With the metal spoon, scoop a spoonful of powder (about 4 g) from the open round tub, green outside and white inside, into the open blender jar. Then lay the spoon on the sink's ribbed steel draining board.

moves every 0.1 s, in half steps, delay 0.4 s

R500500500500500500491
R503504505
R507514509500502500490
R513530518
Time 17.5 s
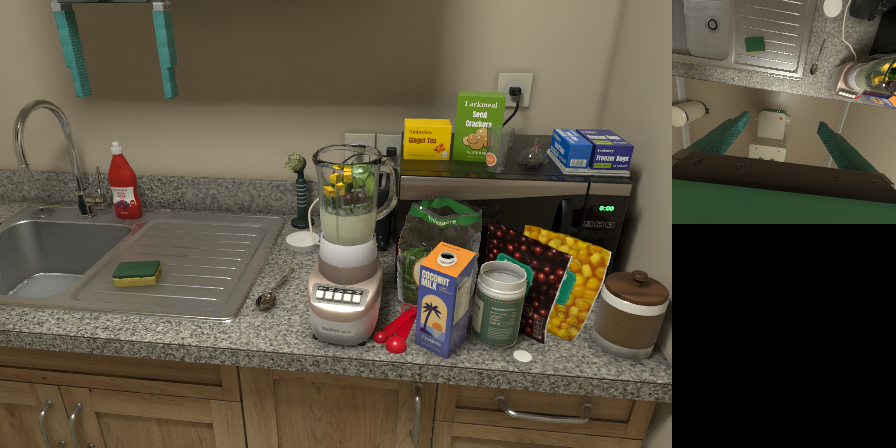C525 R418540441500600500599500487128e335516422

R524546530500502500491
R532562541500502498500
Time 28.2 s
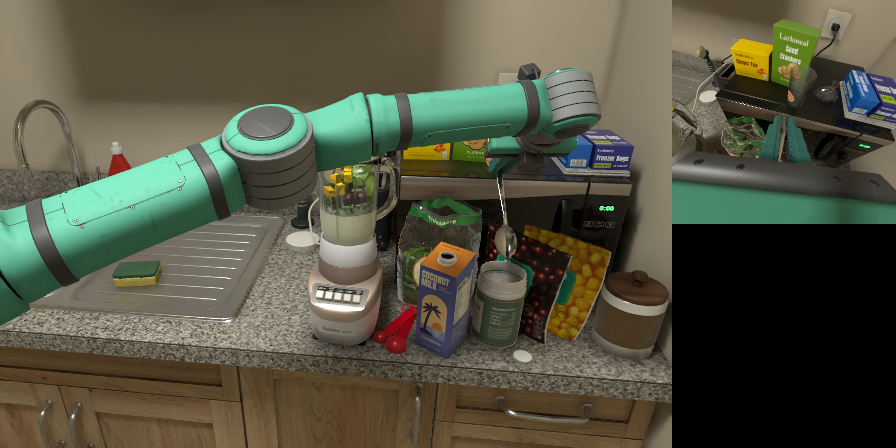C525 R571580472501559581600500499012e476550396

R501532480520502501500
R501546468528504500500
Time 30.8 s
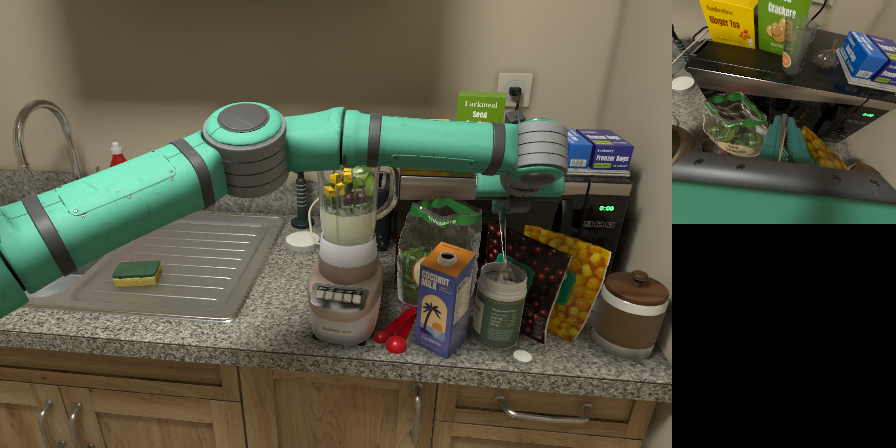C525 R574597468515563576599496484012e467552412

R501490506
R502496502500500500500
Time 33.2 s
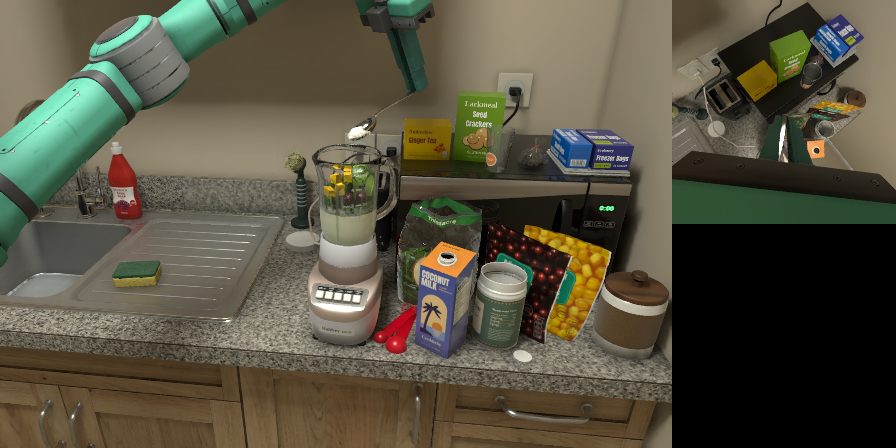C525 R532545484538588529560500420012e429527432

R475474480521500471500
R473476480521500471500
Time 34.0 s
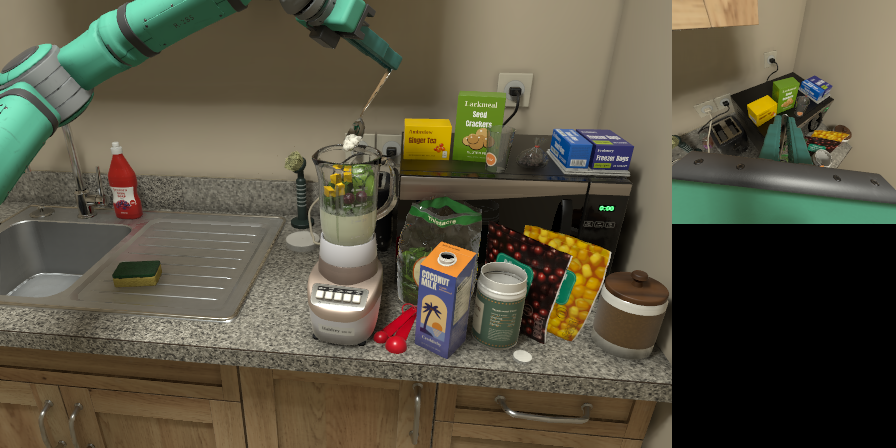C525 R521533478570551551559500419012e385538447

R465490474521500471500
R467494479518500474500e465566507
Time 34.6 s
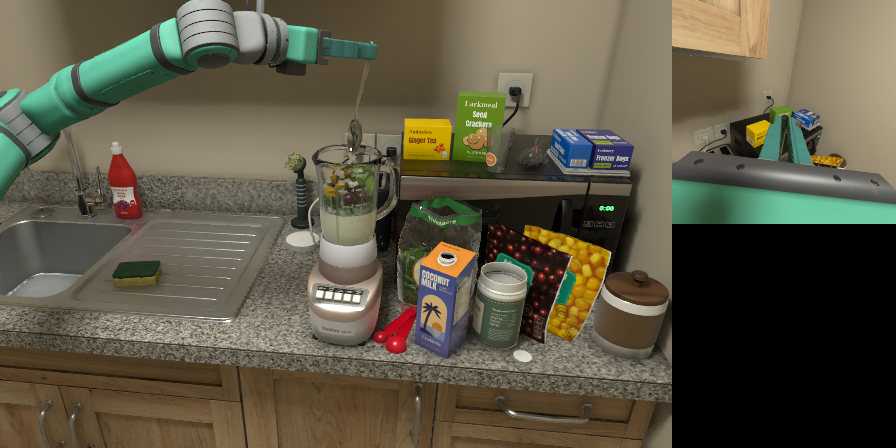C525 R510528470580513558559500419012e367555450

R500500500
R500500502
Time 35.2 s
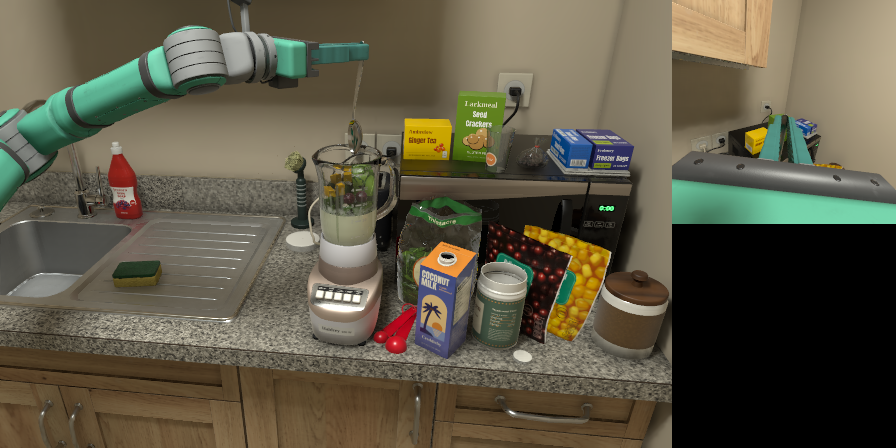C525 R507528467581503558559500419012e363562451

hold
R500500498
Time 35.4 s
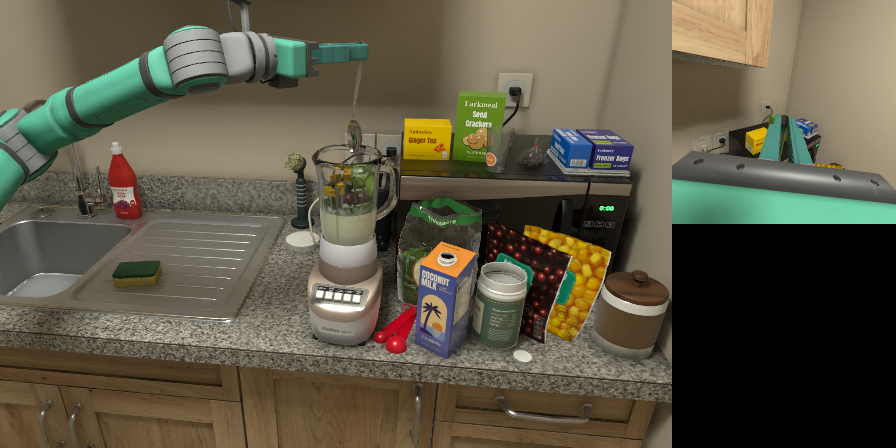C525 R507528468581503559559500419012e363562451

hold
hold
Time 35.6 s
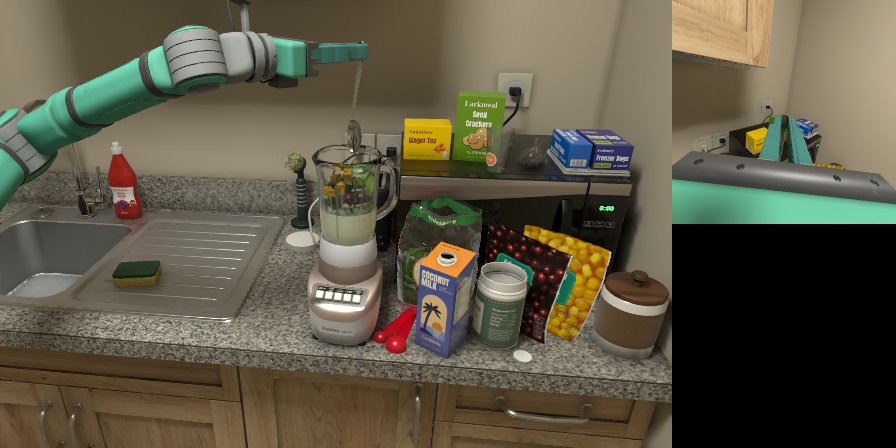C525 R507528468581503559559500419012e363563451

hold
hold
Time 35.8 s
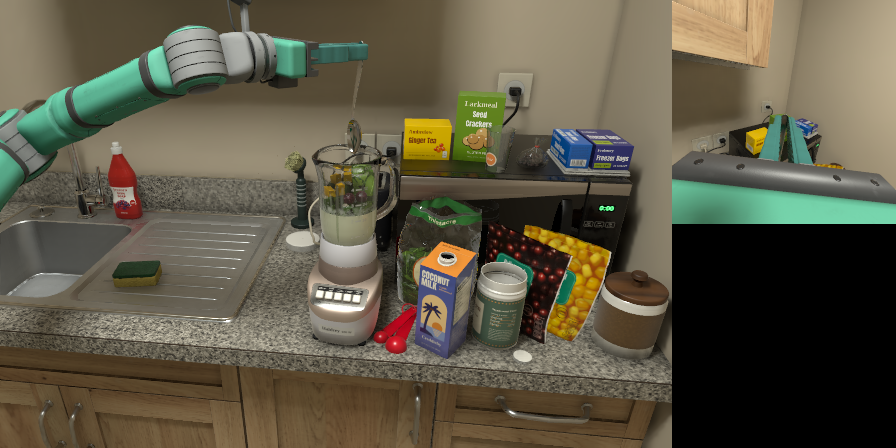C525 R507528468581503559559500419012e363563451

R499494506497502504500
R494488511495502509500
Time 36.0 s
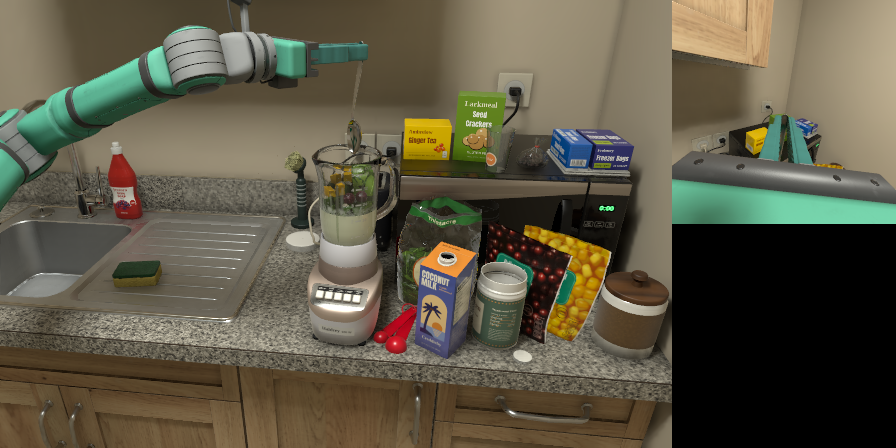C525 R507528468581503559559500419012e363563451

R474490526493502519500
R453498543494504527500e437434472
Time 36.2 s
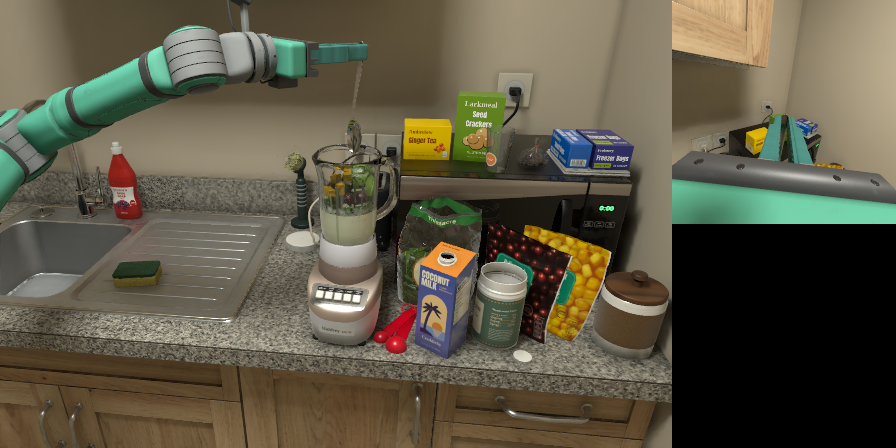C525 R507528468581503559559500419012e363563451

R435516555493506531500e424442466
R426536558493506531500e426458466
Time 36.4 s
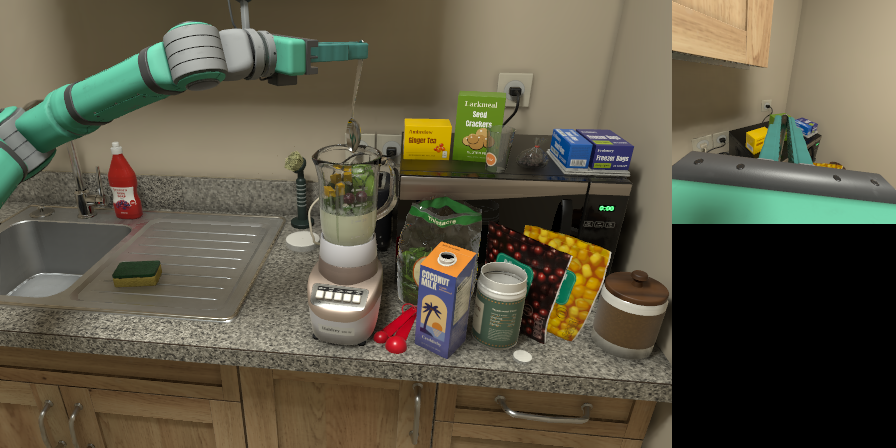C525 R507527469581506558558500419012e363562450

R428558558493506531500
R435572553491506531500
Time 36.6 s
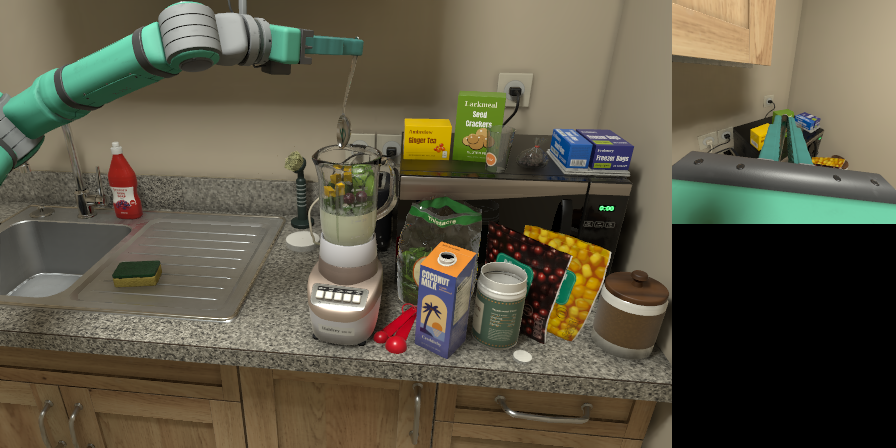C525 R504527472581514557557503418012e360556449

R442582548491506531500
R445586542491506531500e477506490
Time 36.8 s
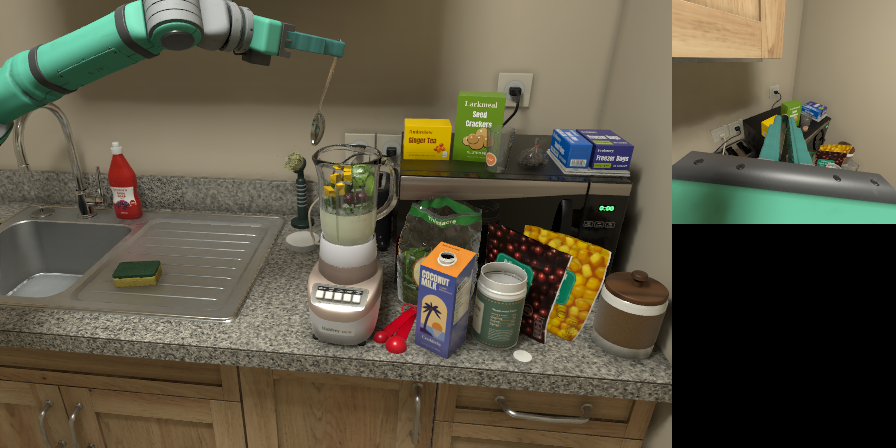C525 R496529478580525555555508417012e351549445

R449590541490506529500e483508493
R447592542490506529500e486514498
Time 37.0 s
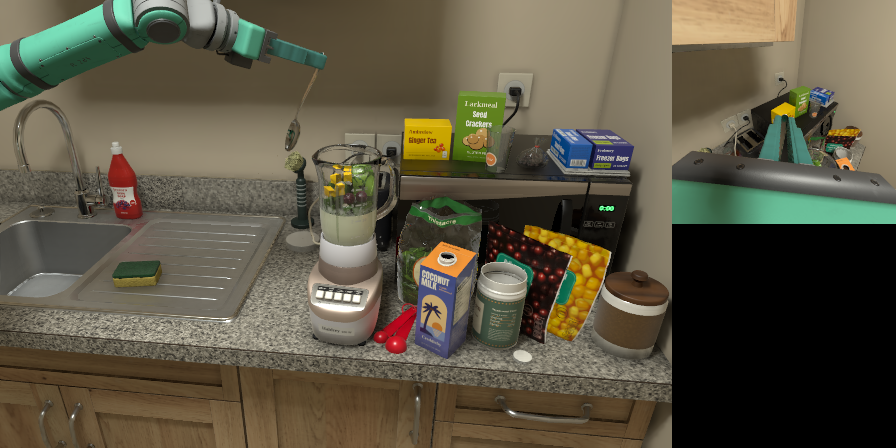C525 R488536485578535553552512415012e344547442

R449596541490508529500e494518501
R454598537488508526500e499520504
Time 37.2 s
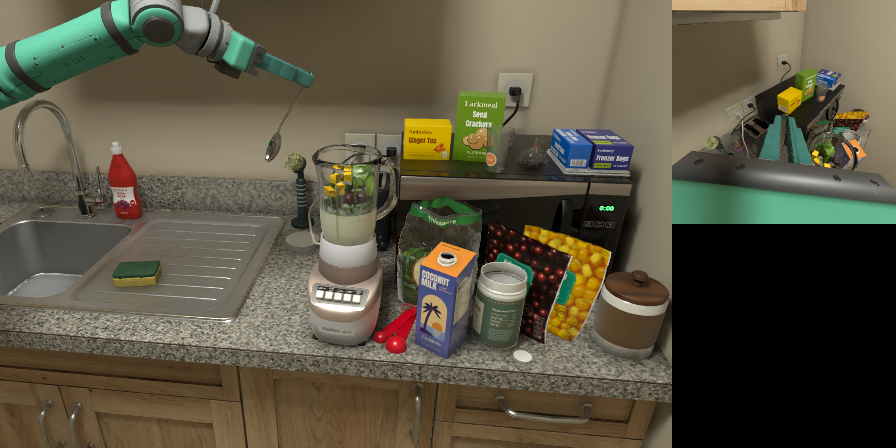C525 R482545489575545549548515414012e341548441

R456598538488506526500e505520507
R456596536490506527500e511518510
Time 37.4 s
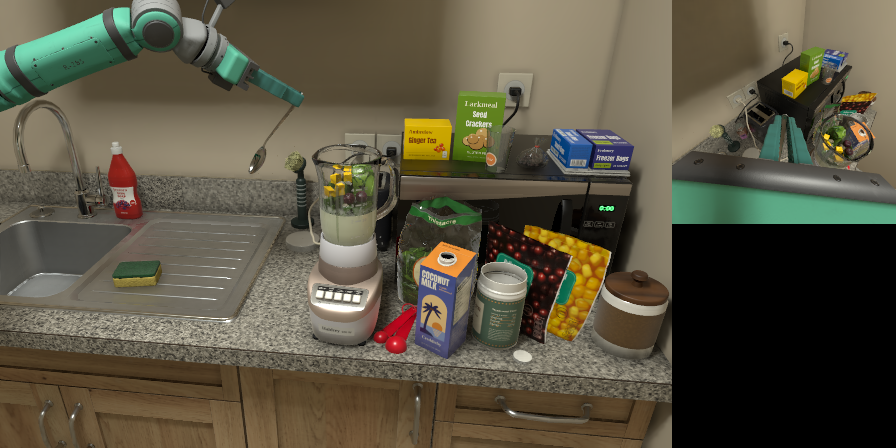C525 R477555494570555545544516412012e339549440

R459598532488508526500e515516510
R459598532488508526500e519516511
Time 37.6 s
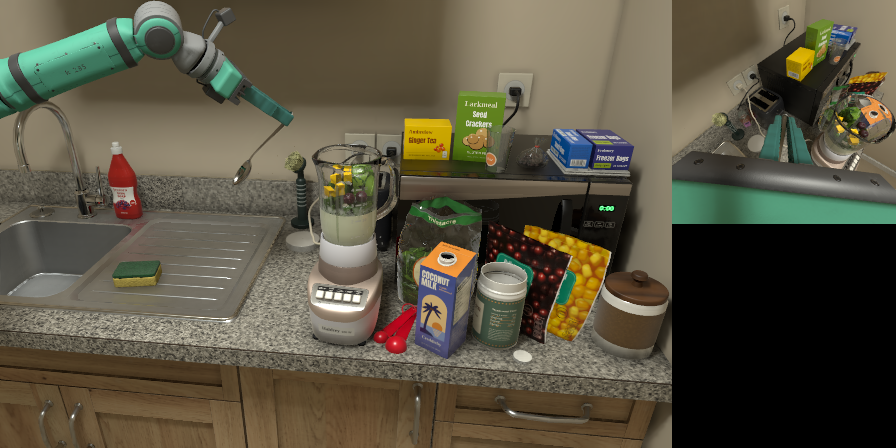C525 R471566498566563541539517410012e338551440

R457596532488506526500e524516514
R455596532488506528500e528516514
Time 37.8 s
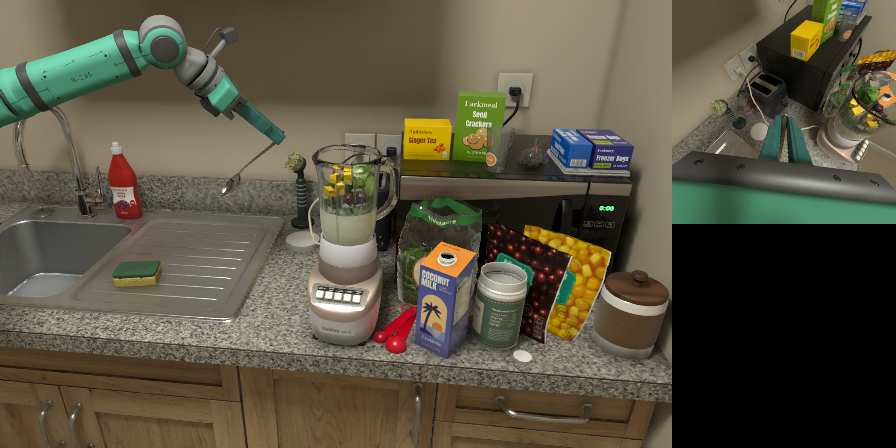C525 R466576503560571536536517408012e338554441

R454596533488508528500e532516515
R454594535488506526500e534516515
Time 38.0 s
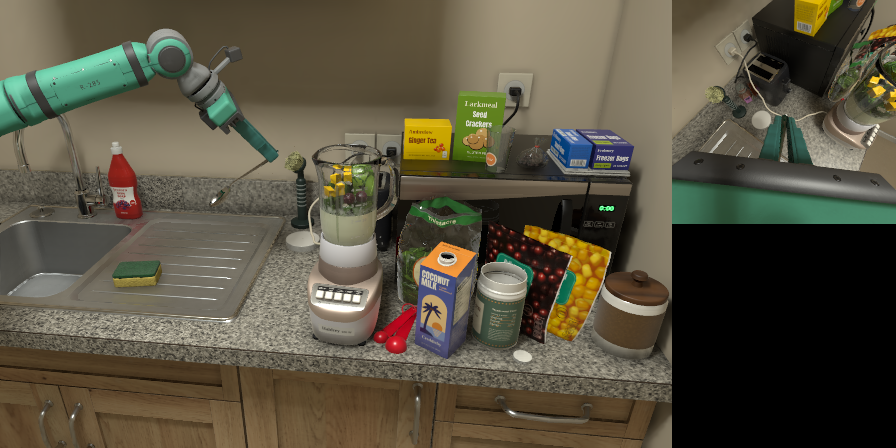C525 R462587506554578531531515406012e339556442

R452592533488506526500e538516516
R450592533488506526500e542518517
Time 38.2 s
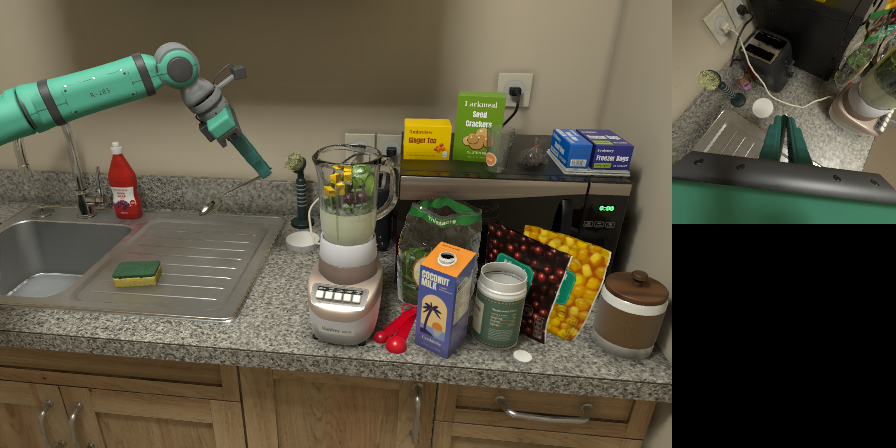C525 R457598509547585526527514405012e341558443

R448590535488506526500e546520517
R448588537490506527500e552522516
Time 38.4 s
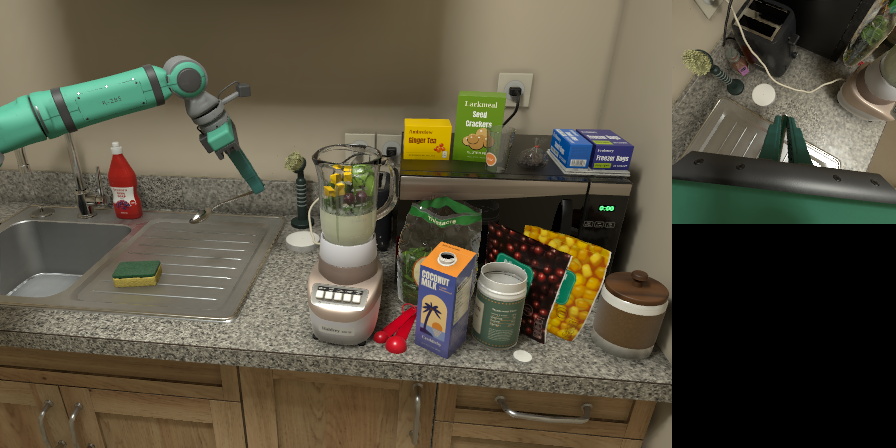C525 R452608513539590520523512403012e345560445

R446588538490506527500e556524517
R446586538490506527500e560526515
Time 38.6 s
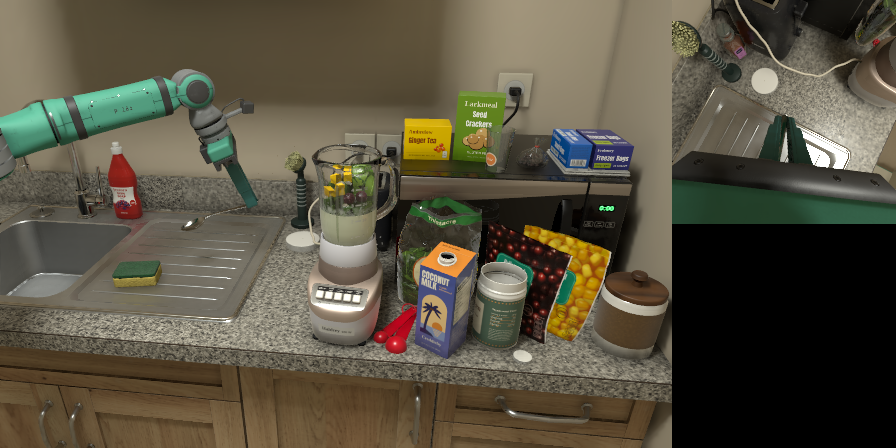C525 R447618517530594514519509402012e348563447

R448586535492506525500e557532513
R455584528495504521500e551536510
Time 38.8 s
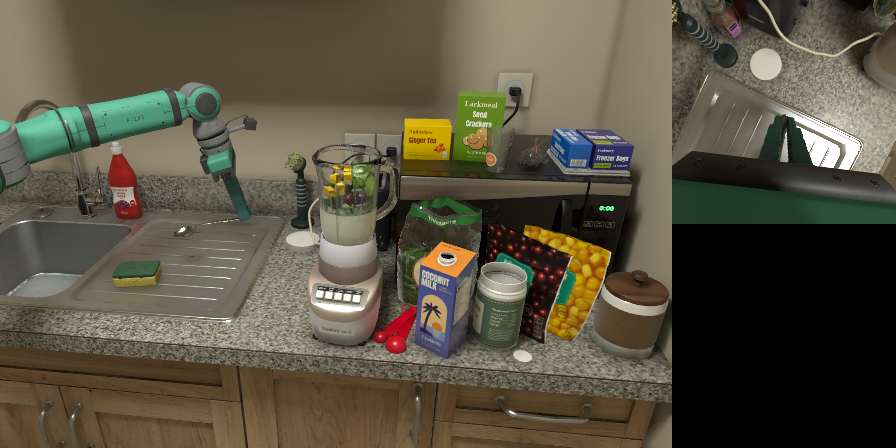C525 R441628521521597509516506401012e353565448

R473568516496502512500e532532505
R491548507499500504500
